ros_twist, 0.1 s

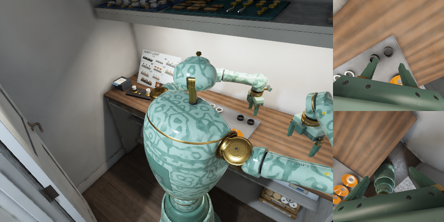R 370 -335 1087, -2 0 -100, -39 -92 1, 110. L 570 1 955, 0 1 -100, -54 -84 0, 58. Base. Camera -362 -482 1772, 42 66 -63, 79 -60 -10

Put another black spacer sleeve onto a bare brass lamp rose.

right_twist: {linear: {x: 0.000, y: 0.000, z: 0.000}, angular: {x: 0.00, y: 0.00, z: 0.00}}
right_gripper: {position: 0.110}
left_twist: {linear: {x: 0.016, y: -0.004, z: -0.105}, angular: {x: 0.00, y: 0.00, z: -0.04}}
left_gripper: {position: 0.058}
cmd_vel: {linear: {x: 0.000, y: 0.000}, angular: {z: 0.00}}
